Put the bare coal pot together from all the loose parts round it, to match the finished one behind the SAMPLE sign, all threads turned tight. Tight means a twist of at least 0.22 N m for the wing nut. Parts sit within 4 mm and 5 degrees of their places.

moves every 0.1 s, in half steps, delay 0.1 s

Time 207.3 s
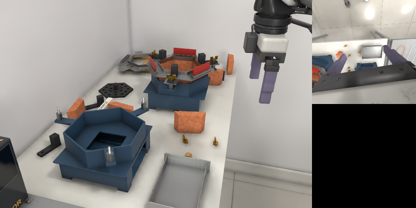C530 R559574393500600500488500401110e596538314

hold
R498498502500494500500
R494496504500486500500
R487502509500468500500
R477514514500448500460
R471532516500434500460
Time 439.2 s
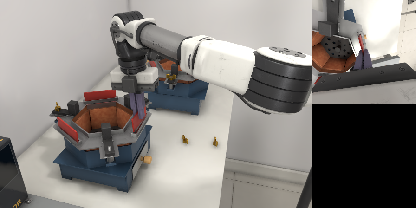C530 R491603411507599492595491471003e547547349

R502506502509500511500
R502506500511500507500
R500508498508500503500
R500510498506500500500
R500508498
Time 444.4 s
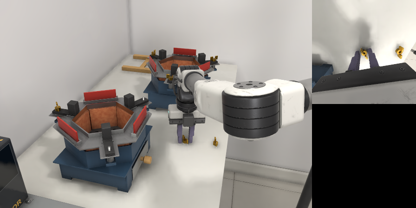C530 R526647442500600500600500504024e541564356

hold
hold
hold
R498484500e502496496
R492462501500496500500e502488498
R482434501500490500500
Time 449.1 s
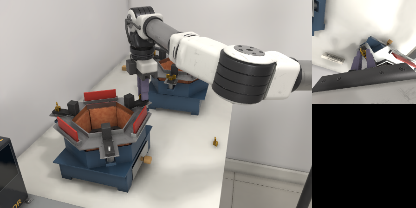C530 R492607443499600500538500408014e539552365

R500500500500500500500
hold
hold
hold
R500500500500500500520
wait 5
R502500500
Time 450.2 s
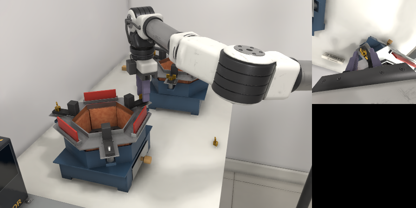C530 R492607443499600500538500408034e539552366

R522492498500490500500
R544484495500478498500
R545486483500470498500
R528494470500468500500
R501500460500470500500
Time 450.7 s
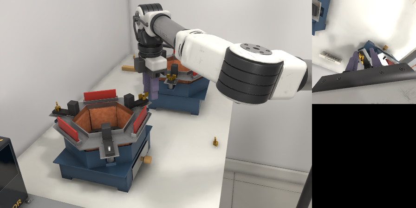C530 R499604442500600500550500413034e540550362

R477500458500470500500
R462500473500468498500
R455500491500468498500
R467500522500470500500
R485500543498468502500
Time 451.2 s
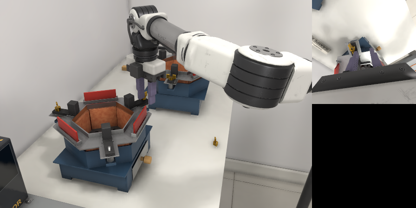C530 R494604435501600501572500431033e542550358

R510500555500468502500
R532500554500470502500
R544502533500470500500
R545502507500470500500
R531500478502470500500
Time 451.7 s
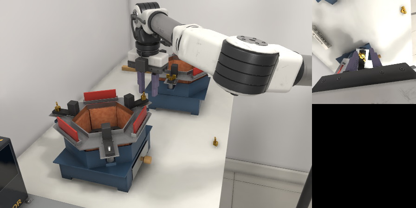C530 R497604446500600499589500454034e539548366

R515500459502470500500
R493500452500468498500
R475500458498468498500
R463500483500468500500
R461500513500470500500
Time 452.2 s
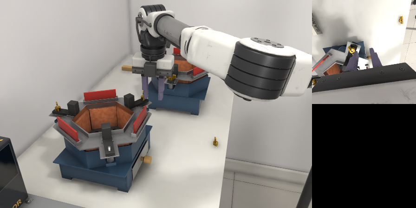C530 R499604438500600500598500480034e543546359

R471500540500470500500
R488500559500470500500
R510500557500470502500
R527502546500470502500
R537502515502470500500
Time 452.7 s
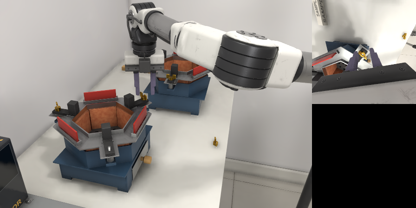C530 R494604447500600500600500508034e539546368

R539500489502470500500
R528500464500468500500
R511500453500470498500
R489500457500470498500
R468500476500468500500
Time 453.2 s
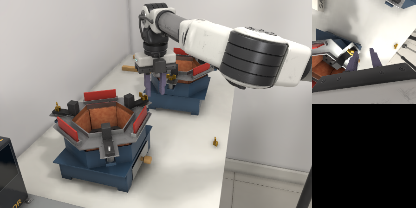C530 R501605444500600500594500535034e541543363

R456502503500468500500
R452500529500468500500
R465500549500470500500
R484500557500470502500
R511502543500470502500
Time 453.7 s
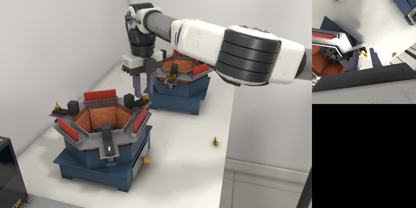C530 R492605446501600500580499560034e539544369

R532500524500470502500
R542500497502470500500
R542500475502470500500
R525500460500470500500
R501500458500468498500
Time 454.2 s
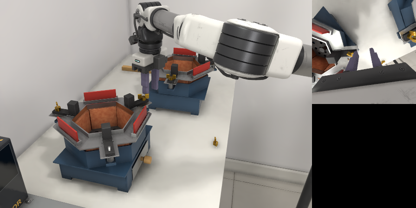C530 R499605450499600500561500580034e540541369

R472500474500468498500
R453502489498470500500
R458508495498480500500
R471514490500490502467
R491514491500498500500
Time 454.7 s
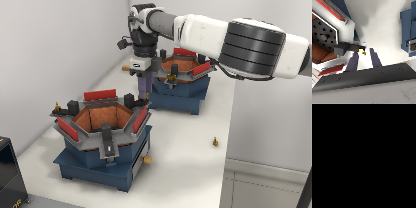C530 R493605444500600500538500592034e540541367

hold
hold
hold
hold
hold
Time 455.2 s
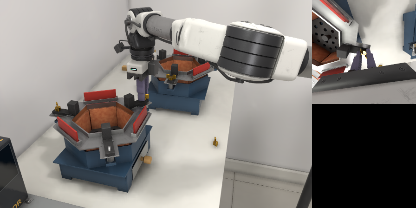C530 R492607443500600500538500593014e540542367

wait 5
R498500498
hold
hold
R498500498500526500500
R498500498500554500500
R498500498500566500500
R498500498500566500500
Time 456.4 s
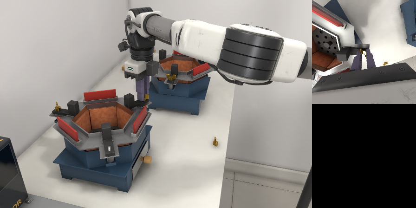C530 R492607443500600500554500584014e540543367

R498500496500566500500
R498500496500566500500
R498500496498568500500
R498500496498568500500
R498500496500568500500
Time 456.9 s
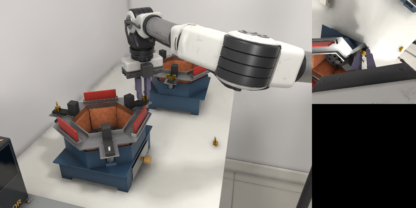C530 R492607443500600500594500534014e540546366

R498500496500564502500
R498500496498550502500
R498500496498534502500
R500500500500490500500
hold
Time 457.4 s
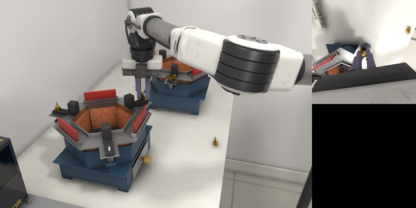C530 R492607443500600501600500494014e539547366

hold
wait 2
R500500498500498500516
hold
hold
R500500500
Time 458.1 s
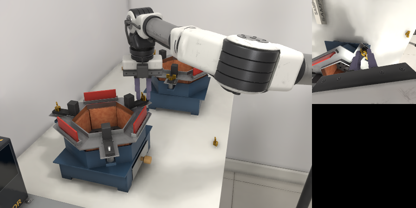C530 R492607443500600501600500503019e539547366

hold
hold
R500494500
R500476500
R504456500500500500504
R514436501500502500500
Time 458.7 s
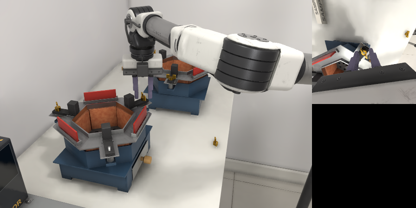C530 R492605443500600501600500504030e540546366

R530436498500506500500
R554462496500512500500
R574502495500516500500
R586542494500516500500
R588568494500516498500
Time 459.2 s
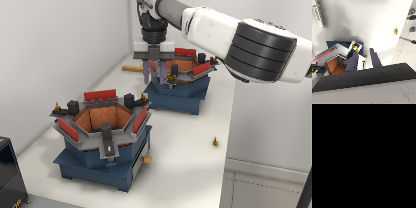C530 R503595443500600501600500496034e543540361

R588582494498518498500
R588586494498518498500
R588586494500518500500
R588586494500516500500
R586586494500516498500
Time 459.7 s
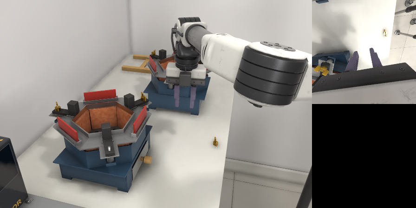C530 R526615441500600500598500480034e545547353

R584584494500516498500
R580580494500516500500
R568572495500514500500
R546554497500510500500
R526536498
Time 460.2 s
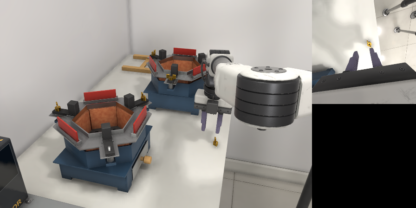C530 R547636439500600500594500467034e544556351

R512516499500502500500
hold
hold
R500506498
R500516498500500498500
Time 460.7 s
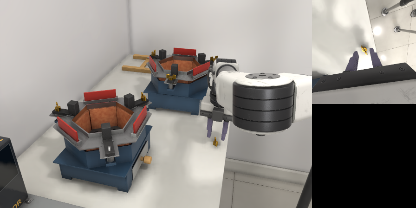C530 R551641439500600500593500464034e544558352

R500524498
R500526498
R500522500
R500516500
hold
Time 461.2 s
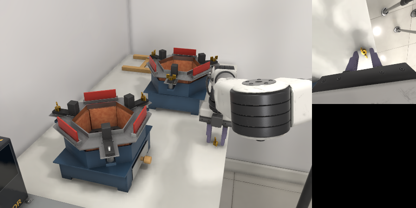C530 R551646439501600500593499464034e544562352

hold
R500500500500502500466
hold
hold
hold
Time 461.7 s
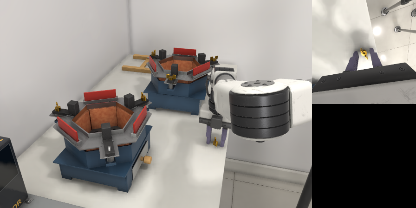C530 R551647439501600500593499463034e543562352

hold
hold
hold
hold
R498482498500498500500
R494462494500494500500
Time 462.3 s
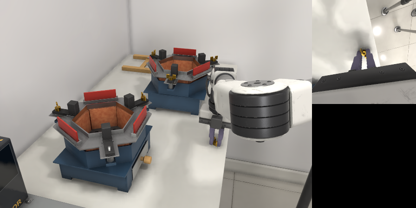C530 R551647439501600500593499463014e543562352

R479442483500482500500e518472473
R462430473500468500500e526468466
R441426458500454500500
R426430445500442500500
R417436438500436500500
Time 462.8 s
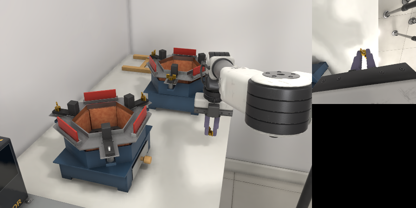C530 R543632433500600500599500484014e549554345

R415436436500434500500
R413436438500432500500
R413436438498432500500
R413436436498434500500
R415438436500434502500
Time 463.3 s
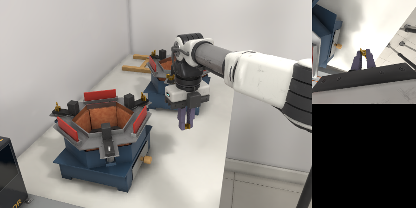C530 R521615417501600500590499544014e558545336

R415438438500432502500
R413440438500432500500
R411444436500432500500
R411452434498430500500
R409466432498428502500
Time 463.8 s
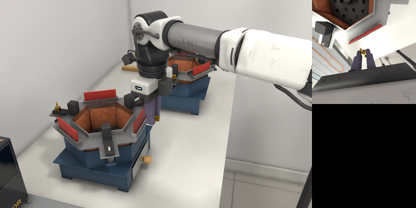C530 R498600400501600501548499588014e561538336

R411484434498430502500
R422510441500440502500
R439534454500452500500
R462542473498470500500
R481540487498486502500
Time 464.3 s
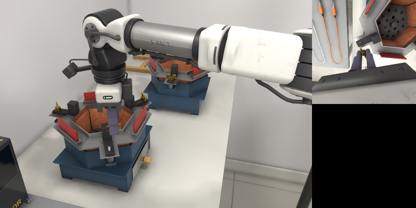C530 R477598385501600501492499600014e556538342

R494524498
hold
hold
hold
R502506500
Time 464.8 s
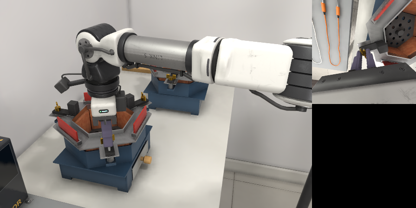C530 R474603383500600500486500599014e554541342

R502510498500498498500
R502514498
R500514500500500500500
R500514500
R502510500
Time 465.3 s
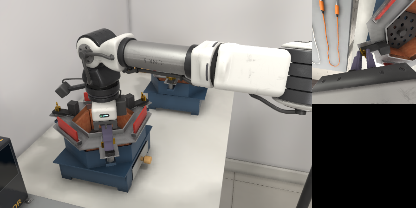C530 R474606383500600500485500599014e554542342

R500510498
R500506498500506500500
R500504498500540500500
R500504498498578500500
R500504498498598500500
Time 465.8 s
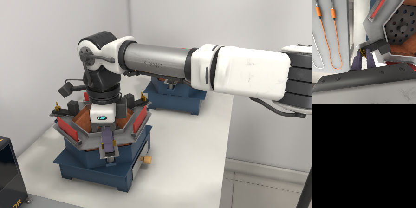C530 R474607383500600500504500600014e554543341

R500504498498602500500
R500504498500602500500
R500504498500602500500
R500504500498602500500
R502504500498602500500
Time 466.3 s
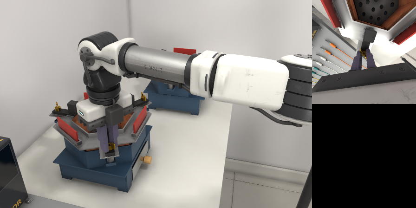C530 R474607383500600500581500558014e554546340

R502504500498602500500
R502504500500596498500
R502504500500562498500
R502504500500526500500
hold
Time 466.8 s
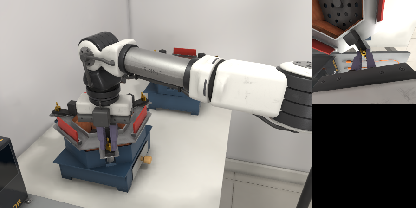C530 R474607383499600500599501490014e554549340

hold
R500500500500500500500
hold
hold
hold
R500500500500500500520
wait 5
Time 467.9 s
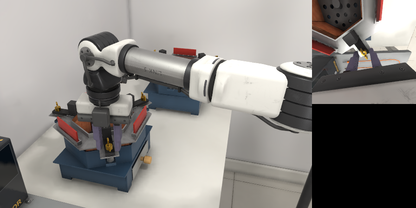C530 R474607383499600500599501489034e554549340

R500500498
R489492481500490498500
R475484462500478498500
R464486466500472500500
R459494489500470500500
R465498518500468500500
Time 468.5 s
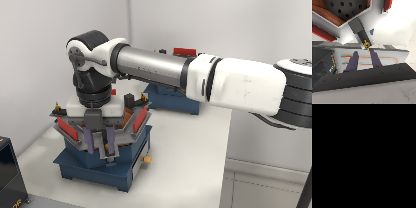C530 R470605378500600500600500501034e552549342

R477500542500468502500
R497500548500470502500
R515500543500470500500
R533500518500470500500
R543500491500470500500
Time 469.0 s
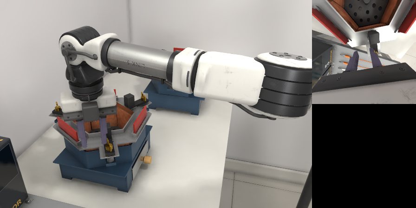C530 R466605385500600500596500529033e548548348

R542500465500470500500
R530500446500470500500
R508500441500468500500
R485500455500468498500
R467502482500470498500
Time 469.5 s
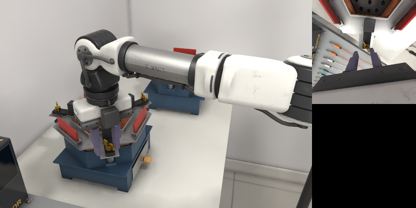C530 R474605377499600500584500555034e556546338

R458502507500470500500
R464502531500470502500
R479500544500470502500
R505500540500470500500
R532500526500470500500
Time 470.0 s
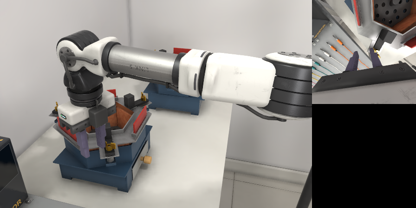C530 R466605380500600500566500575033e550547346

R548500505500470500500
R557500486500470500500
R548500465500468500500
R527500452500468500500
R495500458500470498500
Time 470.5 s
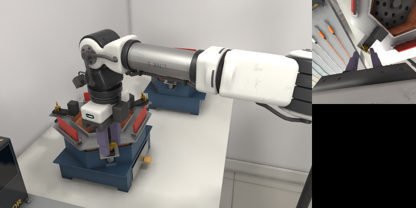C530 R476605379499600500542500591034e557544338

R470500472500470498500
R455500493500470500500
R453502513500470500500
R470502530500470500500
R497500540500470500500
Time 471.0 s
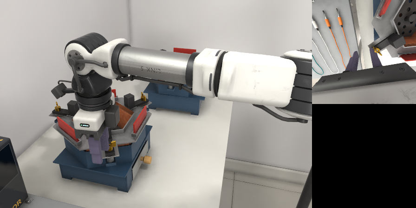C530 R470605375501600500516500599034e554545341

R527500536498470502500
R548500529500470502500
R559500508500470500500
R557500486500470500500
R532500468502468500500
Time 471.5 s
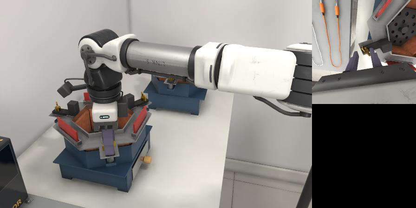C530 R477605382500600500488500599034e556541339

R503500460502470498500
R475500464500470498500
R458500475500470500500
R456500497498468500500
R465500518500468500500
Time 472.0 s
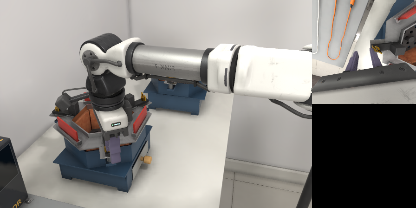C530 R476605374500600500461500592034e559541337

R491500539500470502500
R515500545500472502500
R517508539500480500500
R506516528
R499516516500500500466
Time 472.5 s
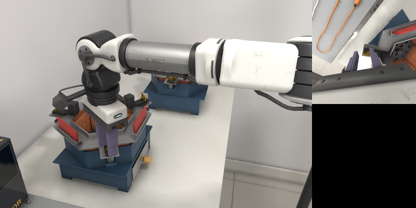C530 R474606381500600500439500579034e555540341

hold
hold
hold
hold
R500500498
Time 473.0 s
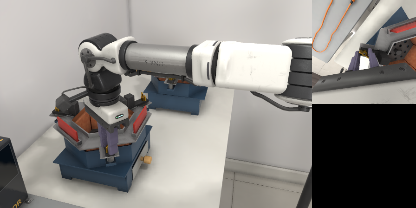C530 R474608383500600500439500579017e554541342

hold
hold
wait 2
R500500498500526500500
R500500496500552500500
R500500496500564500500
